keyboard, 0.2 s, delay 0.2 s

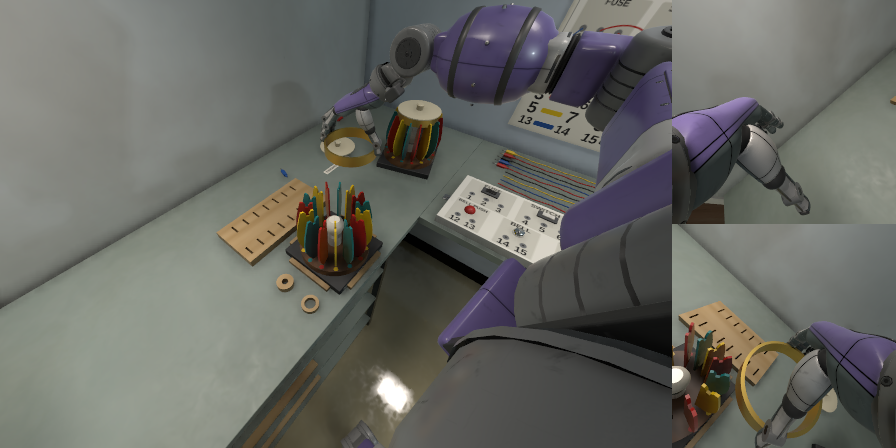R 32 327 519, 0 100 1, -88 0 47, 96, tips 16 -21 118, 22 113 120, 4 113 122, -12 109 121. L -462 146 44, 0 100 0, 65 0 -76, 96, tips 15 12 123, 21 -106 124, 4 -106 125, -13 -107 122. Base. Head -41 49. Camera 558, 0 76 65, 100 0 0

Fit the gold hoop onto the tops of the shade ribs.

R> a10 f5 s44 q12 thumb 0 -1 -1
